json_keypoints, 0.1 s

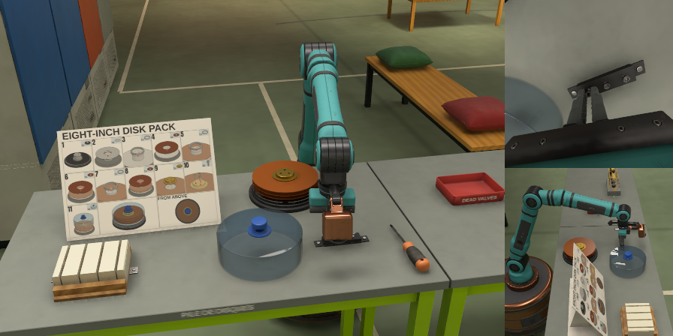R 823 110 36, 0 0 -100, -15 99 0, 9. Base. Camera 1937 139 814, -87 -18 -47, -18 98 -3
{"arm": {"points": [822.6, 110.8, 155.9, 824.9, 95.8, 36.0, 820.5, 125.0, 35.9]}, "base": [0.0, 0.0, 0.000]}

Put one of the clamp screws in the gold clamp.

{"arm": {"points": [820.8, 110.4, 174.4, 822.5, 100.2, 54.5, 819.6, 119.9, 54.4]}, "base": [-0.1, -0.1, 0.000]}
